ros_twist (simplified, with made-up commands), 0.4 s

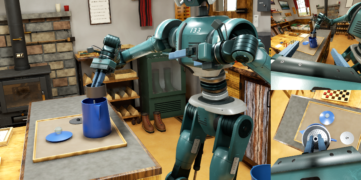R 498 -150 217, 52 18 -84, 32 -95 0, 15. L 350 291 360, 23 -95 -21, -93 -16 -32, 110. Base. Camera 956 1094 525, -45 -86 -25, -88 48 -7

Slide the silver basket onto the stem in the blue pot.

right_twist: {linear: {x: -0.005, y: 0.009, z: 0.000}, angular: {x: 0.00, y: 0.00, z: 0.01}}
right_gripper: {position: 0.000}
left_twist: {linear: {x: 0.000, y: 0.000, z: 0.000}, angular: {x: 0.00, y: 0.00, z: 0.00}}
left_gripper: {position: 0.110}
cmd_vel: {linear: {x: 0.000, y: 0.000}, angular: {z: 0.000}}
